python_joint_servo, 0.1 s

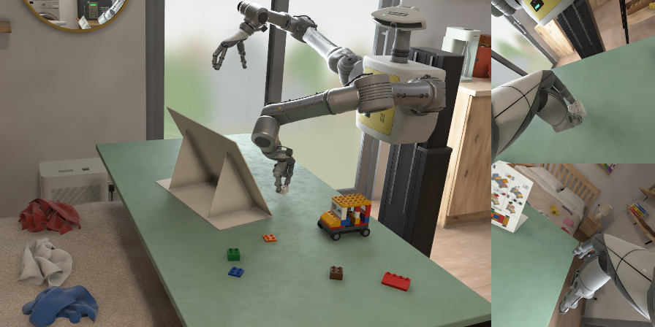R joints 62 105 -44 103 -82 68 -159, 510 -443 329, 0 0 -100, 100 0 0, 104, tips 9 -10 133, 25 112 135, 6 113 135, -11 113 131. L joints 91 49 -99 91 140 -73 -104, 546 156 47, 0 0 -100, 83 55 0, 13, tips 15 -30 134, 16 -71 135, 7 -48 69, -11 -45 61. Torso joints 639. Base. Camera 1351 1678 749, -38 -86 -34, -92 38 6
right.servo_j([1.087, 1.836, -0.773, 1.801, -1.431, 1.194, -2.777])
right.gripper.move(0.104)
right.move_thumb(0.009, -0.010, 0.133)
right.move_index(0.025, 0.112, 0.135)
right.move_middle(0.006, 0.113, 0.135)
right.move_ring(-0.011, 0.113, 0.131)
left.servo_j([1.584, 0.853, -1.724, 1.582, 2.446, -1.265, -1.823])
left.gripper.move(0.013)
left.move_thumb(0.015, -0.030, 0.134)
left.move_index(0.016, -0.071, 0.135)
left.move_middle(0.007, -0.048, 0.069)
left.move_ring(-0.011, -0.045, 0.061)
torso.move(0.639)
base.move(0.000, 0.000, 0.000)

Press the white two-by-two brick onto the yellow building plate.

right.move_middle(0.007, 0.113, 0.135)
left.servo_j([1.587, 0.856, -1.722, 1.585, 2.448, -1.270, -1.819])
left.gripper.move(0.000)
left.move_thumb(0.018, -0.062, 0.121)
left.move_index(0.022, -0.039, 0.122)
left.move_middle(0.007, -0.048, 0.068)
left.move_ring(-0.011, -0.046, 0.060)
